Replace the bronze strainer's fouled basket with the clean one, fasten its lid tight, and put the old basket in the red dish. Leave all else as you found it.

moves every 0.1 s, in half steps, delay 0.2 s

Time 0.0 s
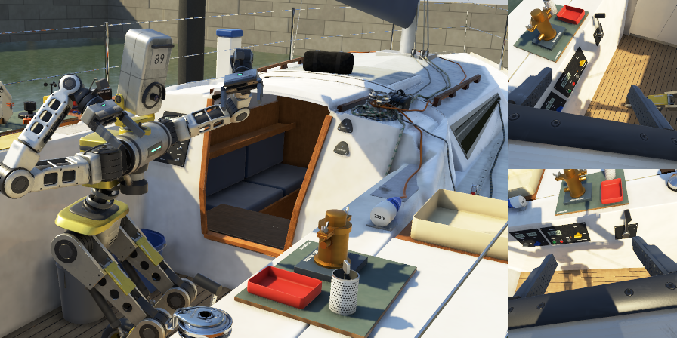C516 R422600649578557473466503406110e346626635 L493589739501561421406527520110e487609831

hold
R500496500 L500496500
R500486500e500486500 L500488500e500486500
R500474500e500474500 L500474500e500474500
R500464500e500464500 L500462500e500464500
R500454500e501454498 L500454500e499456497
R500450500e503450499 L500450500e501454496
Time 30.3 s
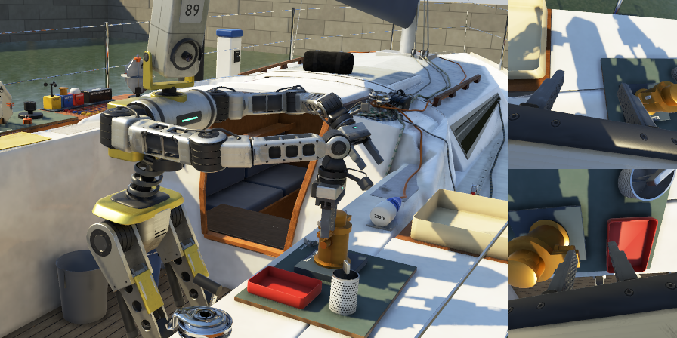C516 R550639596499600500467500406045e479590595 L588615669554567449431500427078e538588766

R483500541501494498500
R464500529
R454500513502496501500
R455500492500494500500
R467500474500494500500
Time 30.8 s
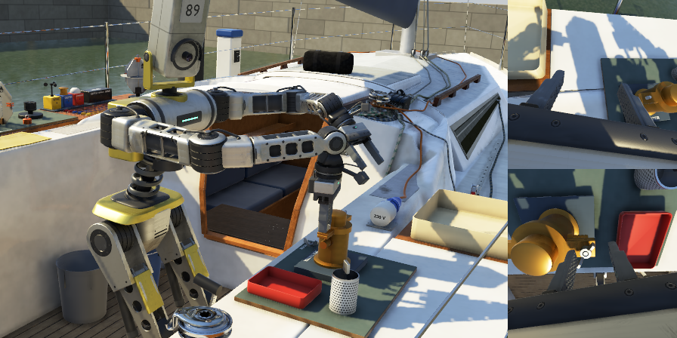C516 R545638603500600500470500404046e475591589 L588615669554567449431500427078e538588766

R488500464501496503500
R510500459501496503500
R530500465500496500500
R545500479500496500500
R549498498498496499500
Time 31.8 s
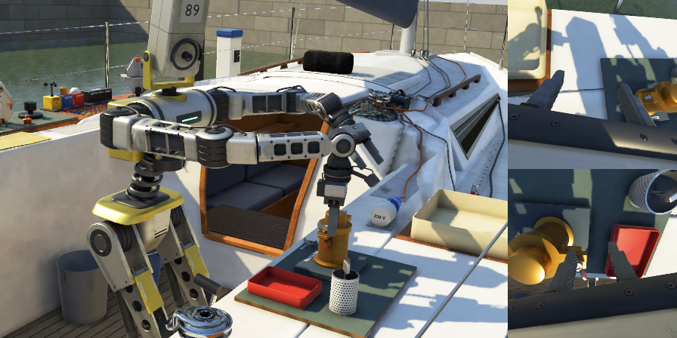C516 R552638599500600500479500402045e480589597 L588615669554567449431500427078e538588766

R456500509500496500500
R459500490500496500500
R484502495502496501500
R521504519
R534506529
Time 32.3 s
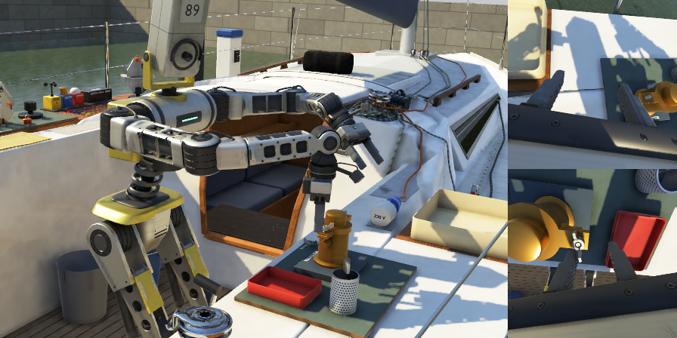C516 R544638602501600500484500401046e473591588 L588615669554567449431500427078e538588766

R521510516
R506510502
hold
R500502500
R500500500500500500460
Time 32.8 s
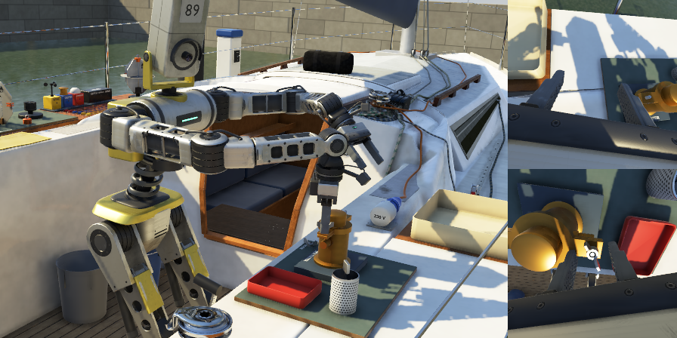C516 R549640605500600500484500401046e478592593 L588615669554567449431500427078e538588766

R498500499500500500460
R500500500500500500460
hold
hold
hold
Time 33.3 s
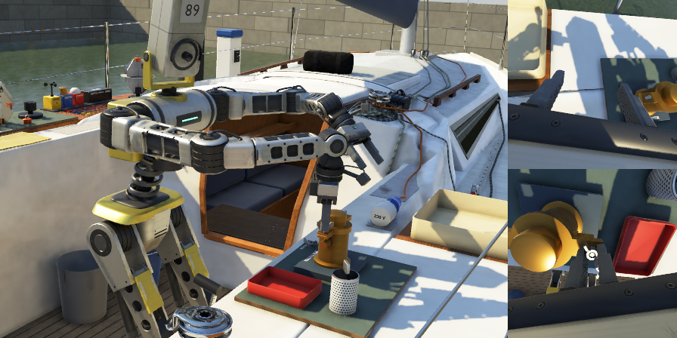C516 R549640605500600500484500401015e478592593 L588615669554567449431500427078e538588766

R500484500
R496468502500502500500
R481458507500514500500
R459460512500528500500
R435474520500546500500e461508450 Le501500498
R415492528500560500500e451518444
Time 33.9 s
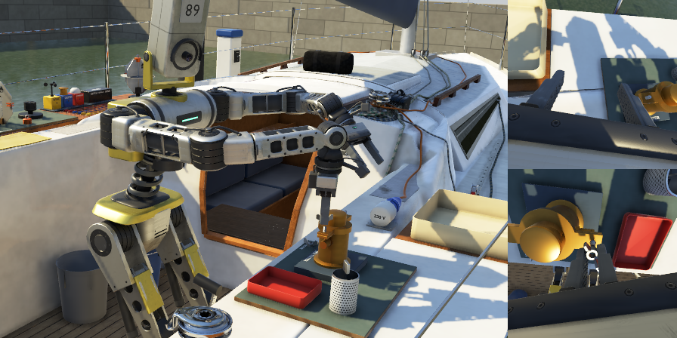C516 R546633606500600500477500403015e475589589 L588615669554567449431500427078e538588766

R409506529499564502500e447506446 Le499494502
R418518527501560503500e452504457
R447550518502536501500e469524475
R478584507502512501500e483540489
R496600502
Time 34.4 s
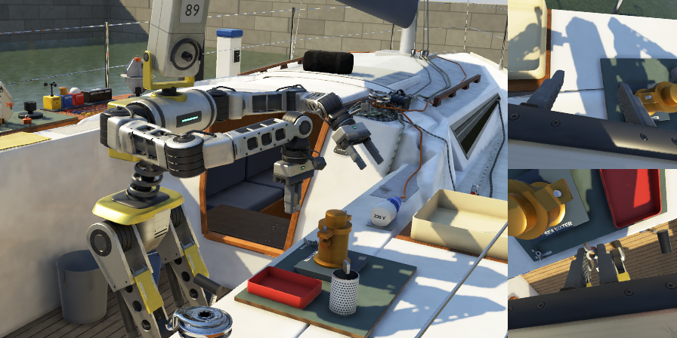C516 R525634613501600499432500427015e463593577 L588615669554567449431500427078e538587766

R500600500
R500598500500500500500
R500594500
R500574500
R500554500
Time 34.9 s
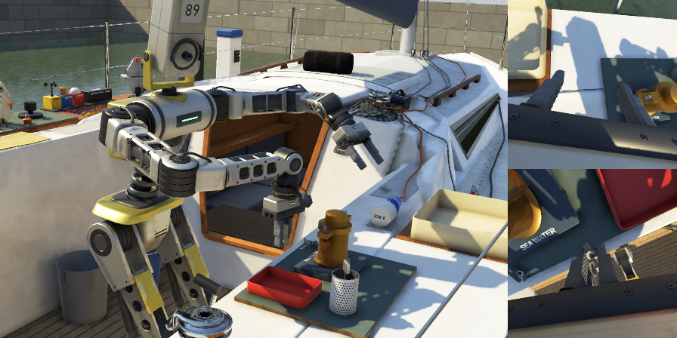C516 R523661614500600500430500428015e461605578 L588615669554567449431500427078e538588766

R499536502
R499526502
R500514500
hold
R500502500
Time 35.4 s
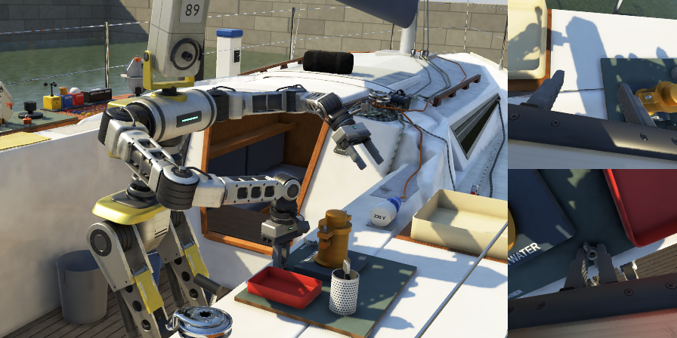C516 R523673614500600500430500428015e461609579 L588615669554567449431500427078e538588766

hold
R500500500
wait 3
R500500500500500500521 L484504480500502500500
L467510459500506500500
L453516441500506500500
R500496500 L445518431498506499500
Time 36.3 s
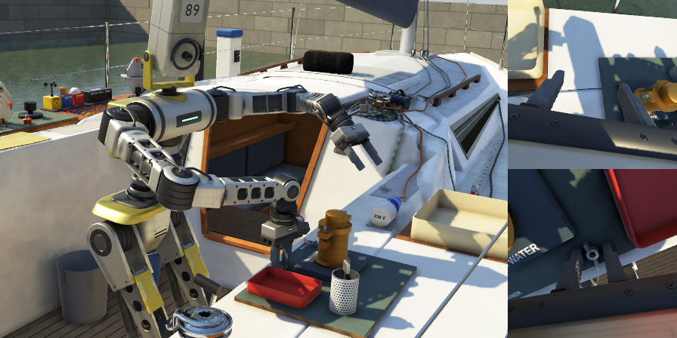C516 R523673614500600500430500428036e461609579 L584616665553567448430500429078e539588763

R500476500 L439518425498508499500
R500452500 L438518424498508499500e520502439
R500426500 L438518426498508499500
R500410500 L438518426498508499500
R502400494 L438520426500508500500
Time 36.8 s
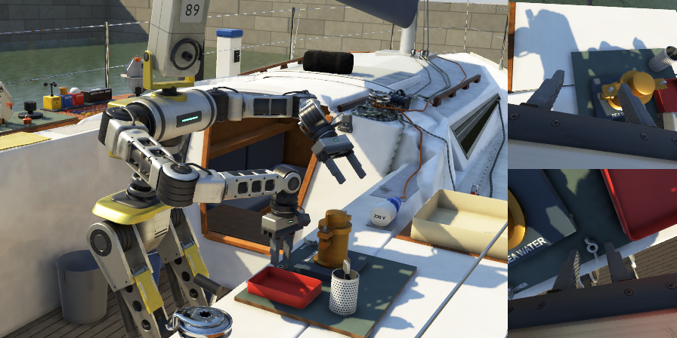C516 R523663614500600500430500428036e461605578 L568621645550565443425500434078e544590748

R502402482498498499506 L441518426500508500500
R505410463492492490500 L451514437498506499500e504506436
R508418443483484479511 L461512453498504499500
R512428427473474468500 L479506477
R517440416469470460509 L493502493500502500500
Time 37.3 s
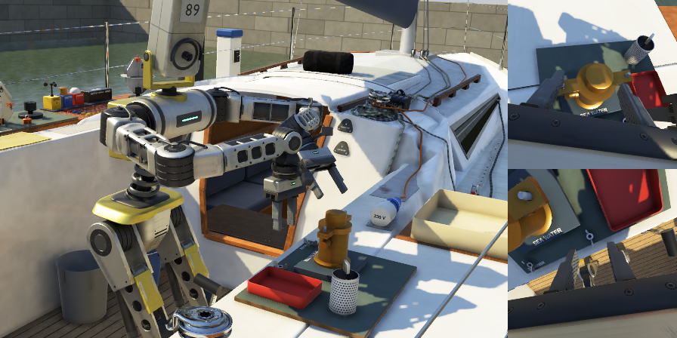C516 R524637606509599493435501424053e458592574 L554626627547565440421500438078e546592730

R520448408471470457500
R519452405475468455510
R518452407477468454500
R516454413481470456506
R515460426485476461500
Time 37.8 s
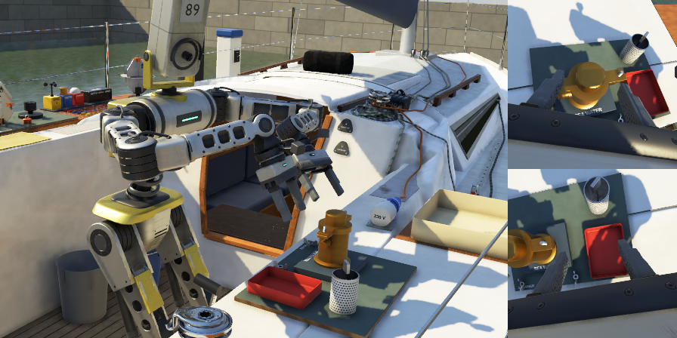C516 R529622581551583478460500408072e436590563 L553626626547565440421500439078e546593729

R510468444489482469500
R505482470495490482500
hold
hold
hold
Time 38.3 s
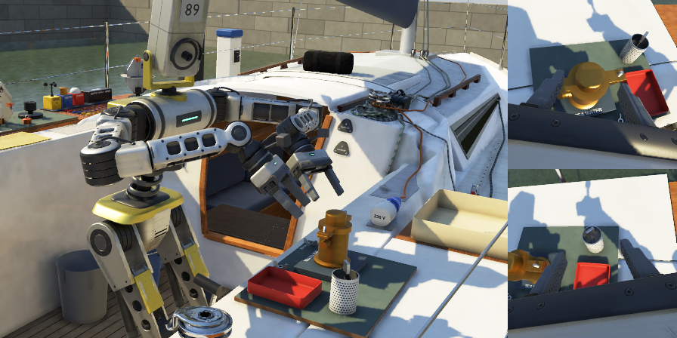C516 R531615569572567480474500403078e423592561 L553626626547565440421500439078e546593729

R500500500
hold
L505512496
L512530486
L517544478
L520550473
L521546475
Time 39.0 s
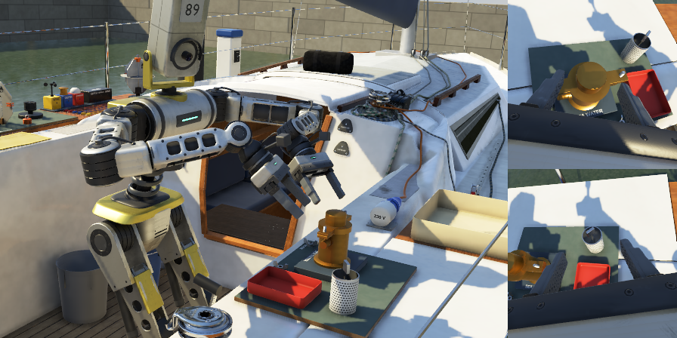C516 R531615569572567480474500404078e424592561 L554630624547565440421500439078e546596727

L518534480
L510518488
L503506495
hold
hold
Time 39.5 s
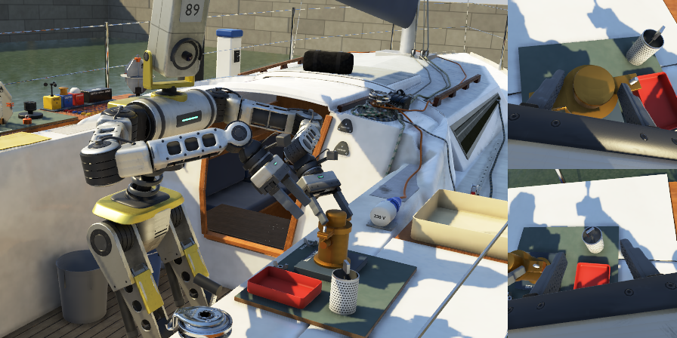C516 R531615569572567480474500404078e424592561 L559639619547565440421500439078e545600723

L500500500500500500460
L500500500500500500460
L500500500500500500460
L500500500500500500490
L500496500500500500490
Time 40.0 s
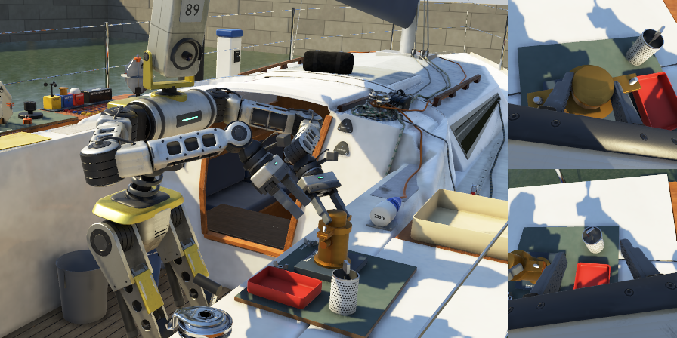C516 R531615569572567480474500404078e424592561 L559639619547565440421500439053e545600723

L500484500500500500490
R502500504500500500497 L500464500e503476499
R509504527501502498500 L501440498e504464501
R516512553501506498495 L501430506e504464505
R526518574498510499500 L516434530e505468529
R530518589498512499495 L532444557e505468558
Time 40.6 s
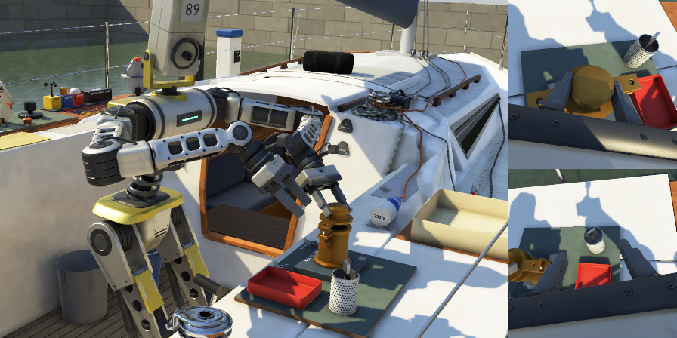C516 R533616573572567480472500404070e427592562 L559631619546565440421500439054e546594723

R532518597498512499500e585506524 L544466579
R533516596499512497495e587502531 L547484588
R533518596499512497500 L550492592
R531522595500512500495 L553494592
R531518595500512500500 L551492590e476492587
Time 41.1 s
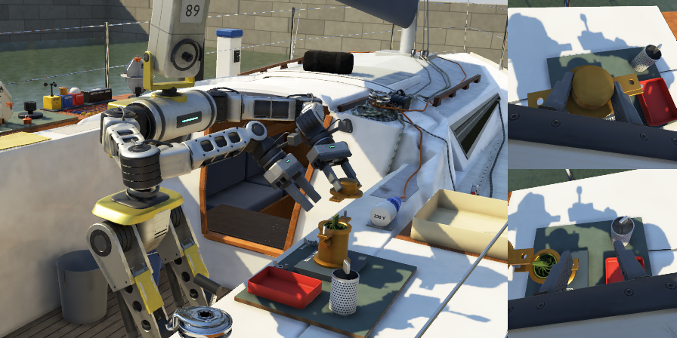C516 R541621597570565471462500408060e450595569 L569622637546565440421500439054e545591745

R530520593499512497497 L547496588
R526518581499510497500 L542496575
R519516562500508500500 L534496558
R511506534 L517494533
hold
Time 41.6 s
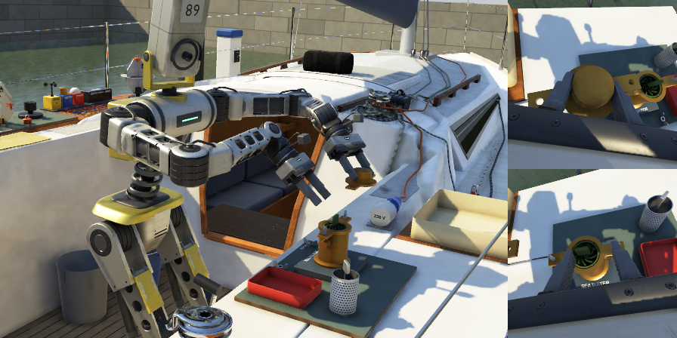C516 R550626621567565463452500412052e471597585 L582621660546565440421500439054e539590764

hold
hold
R510518495
R522538488
R526550486500502500500
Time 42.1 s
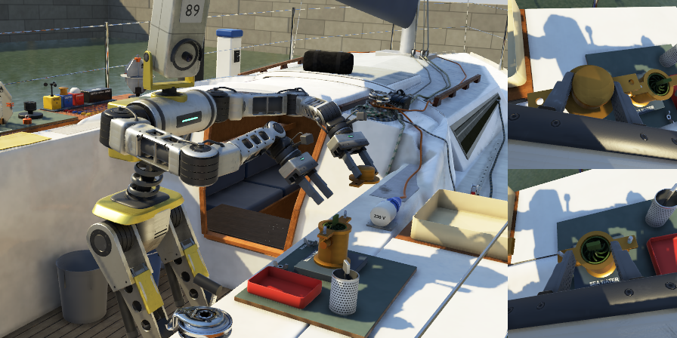C516 R551627624567565463451500413052e472598586 L583620663546565440421500439054e538590765

R527548484
R523538486
R519524489
R510512495
hold
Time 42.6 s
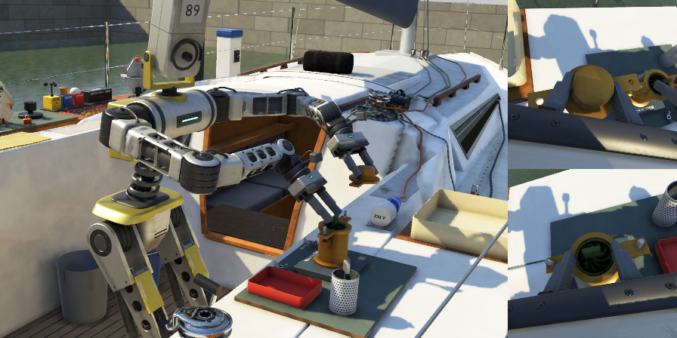C516 R558639620566565462450500413052e472603588 L583620662546565440421500439054e538590765

hold
hold
hold
R498498499
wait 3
R500498500500500500460
R500498500500500500460
R499500502500500500460
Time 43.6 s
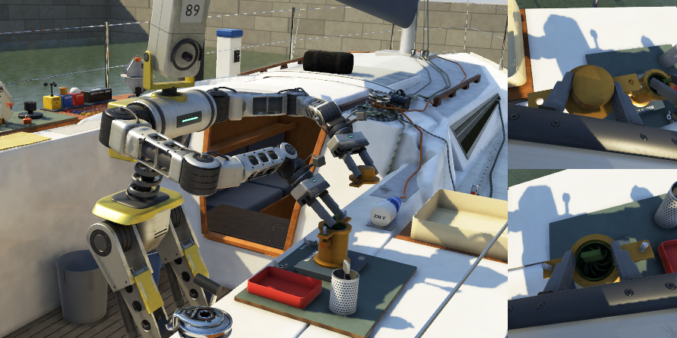C516 R559640619566565462450500413052e472603588 L583620662546565440421500439054e538590765

R497500501500500500490
R499490502500500500490
R500472500500500500490
R500444500
R498416499
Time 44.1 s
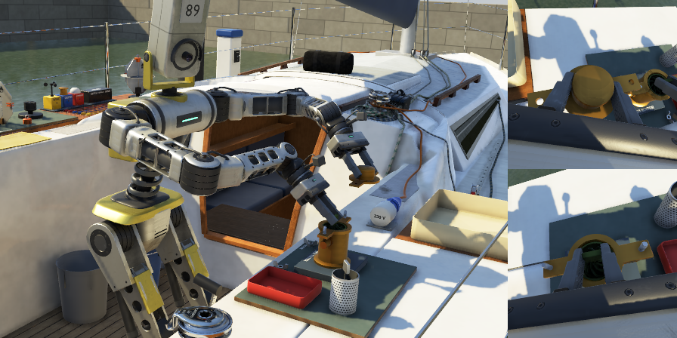C516 R559638620566565462450500413025e473602588 L583620662546565440421500439054e538590765

R498400499
R500394500
R489406488
R467430462
R447458439
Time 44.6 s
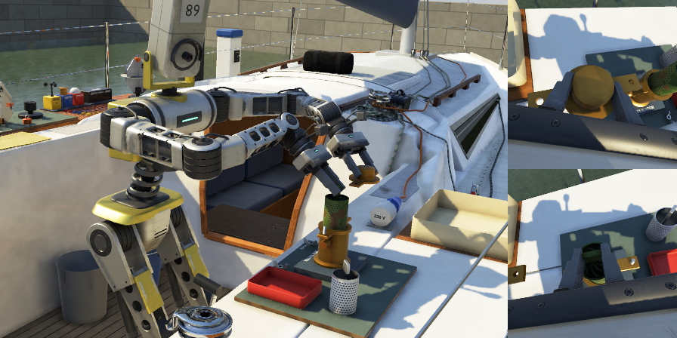C516 R558614619566565462451500413025e473590587 L583620662546565440421500439054e538590765

R437482425e430490435
R433496420
R430500421
R430504421
R430512421
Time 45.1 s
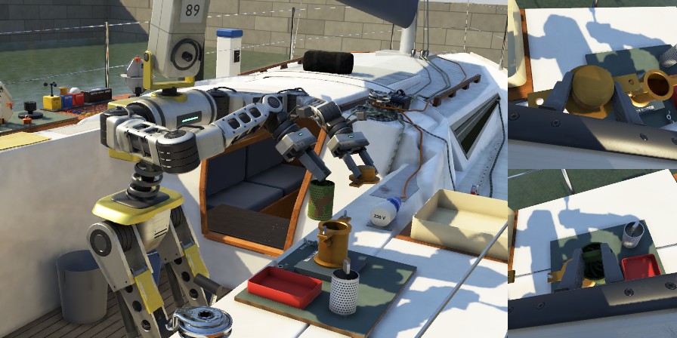C516 R543607601566565462451500413025e454588571 L583620662546565440421500439054e538590765

R440532430
R454562446
R470586466
R485598486
R497592498e486532500
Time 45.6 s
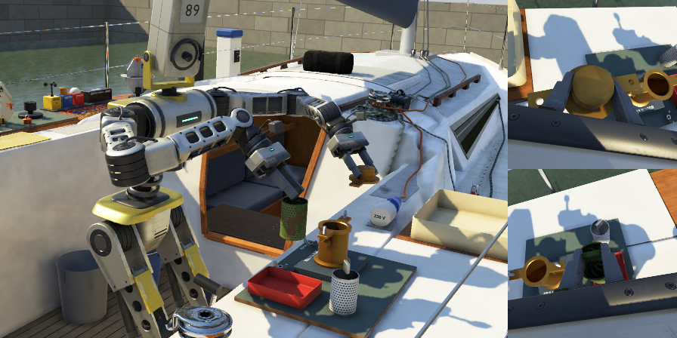C516 R527617583566565462451500413025e431596563 L583620662546565440421500439054e538590765

R500576500
R500550500
R499522502
hold
hold
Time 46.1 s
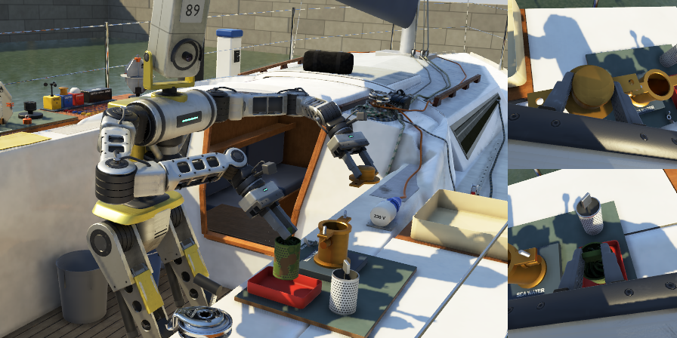C516 R526637582566565462450500413025e429602563 L583620662546565440421500439054e538590765

R498520499
R498540499
R500542500
R499530502
R499516502
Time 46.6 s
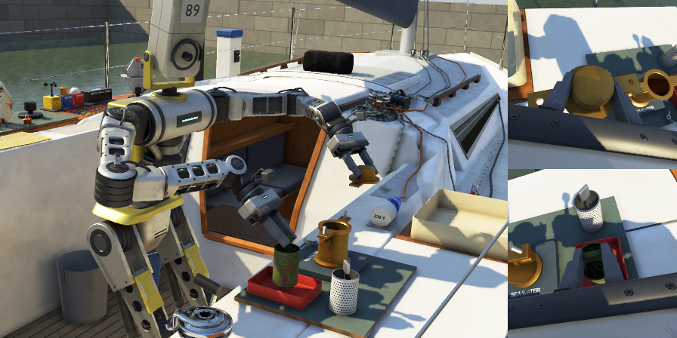C516 R526643582566565462450500413025e429605564 L583620662546565440421500439054e538590765

hold
R500500500
hold
R498500499500500500522
hold
hold
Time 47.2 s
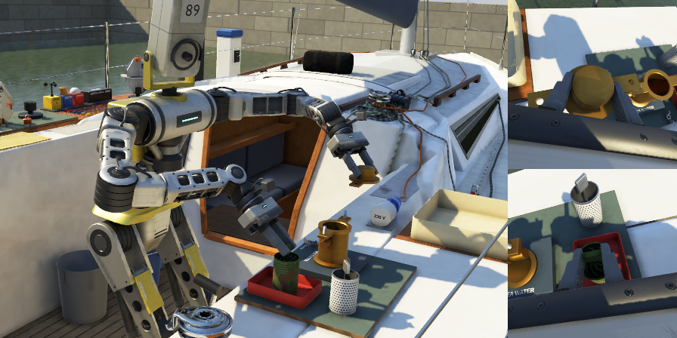C516 R526646582566565462450500413028e429606564 L583620662546565440421500439054e538590765

hold
R499496502
R492476505
R490452505501498498500
R501438496499486497500
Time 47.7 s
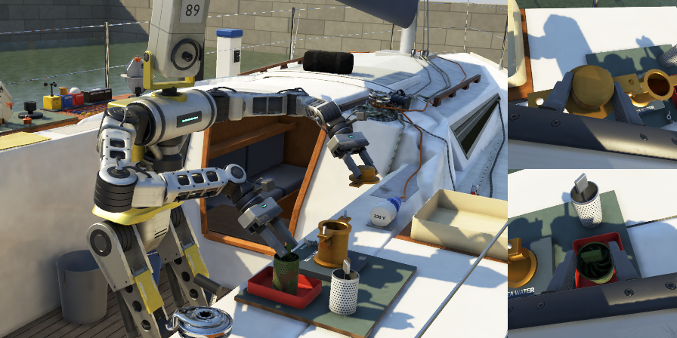C516 R526644582566565462451500413047e429605564 L583621662546565440421500439054e538590765

R519438482499470497500
R548460460498454496500e472464491
R568488447499444494503e484474495
R564502446499448494500e506482499 L500498500
R550506456501458496500e519484500
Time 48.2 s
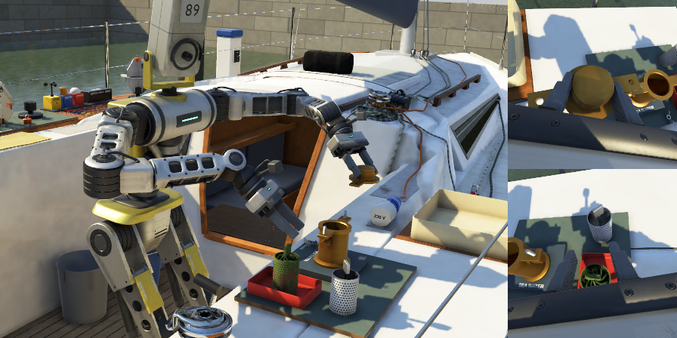C516 R534632575577562485481500402050e423598561 L583620662546565440421500439054e538590765

R546506463499462497500
R544506462498464499500
R543506464498464499500
R530506476500474500503
R512502493500488500500
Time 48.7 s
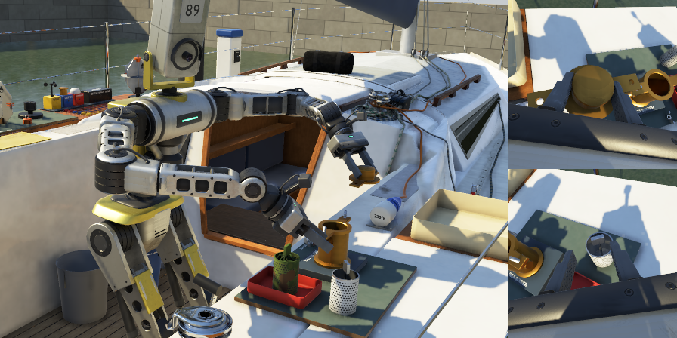C516 R547634564578561513517500401050e432597563 L583620662546565440421500439054e538590765

R500500500
hold
hold
hold
R502502501
R512518503
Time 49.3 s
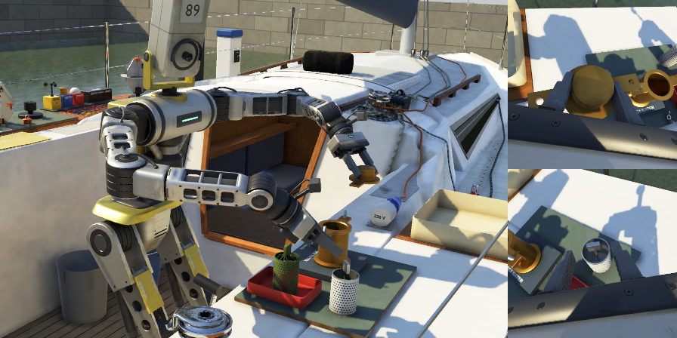C516 R549634563577561517522500402053e435599564 L583620662546565440421500439054e538590765

R523536508500502500500
R529546510500506500500
R531548508
R527538506
R523524505500502500500
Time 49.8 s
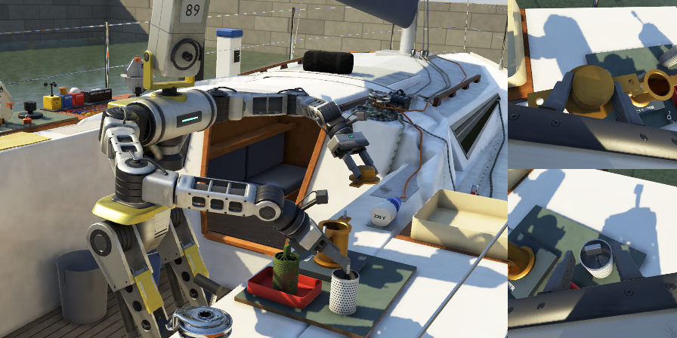C516 R555643564578561516520500402053e441603566 L583620662546565440421500439054e538590765

R512510503
hold
hold
hold
R500498500500500500460
R500498500500500500460
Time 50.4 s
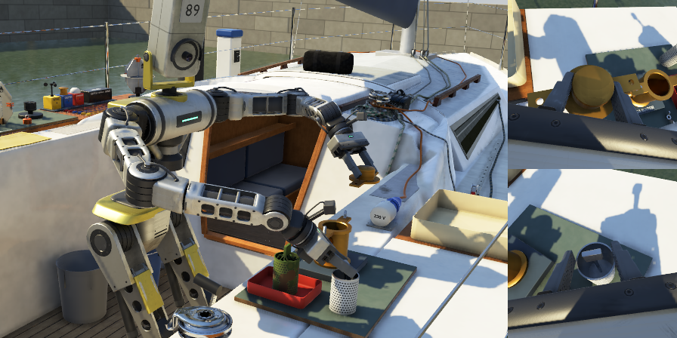C516 R558647565578561515519500402053e445604568 L583620662546565440421500439054e538590765

R500500500501500498460
hold
R500490500
R500472500
R500446500
